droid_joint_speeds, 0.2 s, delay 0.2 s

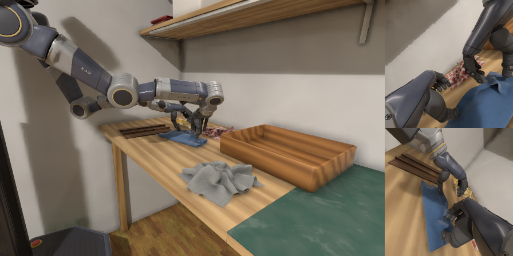R joints 1 60 28 26 20 -88 -89, 632 -136 806, -5 15 -99, 27 95 13, 31, tips 15 23 124, 21 69 125, 4 70 125, -13 68 122, -28 69 110. L joints -20 31 -19 68 -35 -53 52, 635 -18 821, 41 2 -91, -91 -4 -41, 56, tips 15 -11 124, 21 -82 125, 4 -82 126, -12 -83 122, -27 -85 110. Torso joints 554. Base. Camera 226 -893 1070, 44 86 -27, 89 -46 1

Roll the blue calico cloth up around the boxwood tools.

[0.02, 0.01, 0.00, 0.01, 0.00, -0.03, 0.00, 0.69, 0.000, 0.000, 0.000, 0.000, 0.000, 0.000, 0.000, 0.000, 0.000, 0.000, 0.000, 0.000, 0.000, 0.000, 0.000, 0.00, 0.00, 0.00, -0.01, 0.00, 0.01, 0.00, 0.41, 0.000, 0.000, 0.000, 0.000, 0.000, 0.000, 0.000, 0.000, 0.000, 0.000, 0.000, 0.000, 0.000, 0.000, 0.000, 0.000, 0.000, 0.000, 0.00]
